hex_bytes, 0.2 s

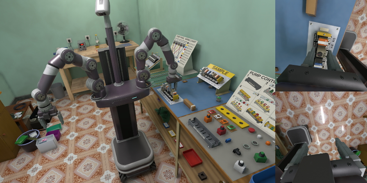R -606 636 760, 0 100 0, -95 0 -30, 94. L 230 689 1158, 0 100 0, -95 0 -30, 40. Base. Camera 776, -5 51 86, 99 10 0

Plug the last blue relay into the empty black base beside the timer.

8008008008008008000008097E56FD80981D7E2936800800800
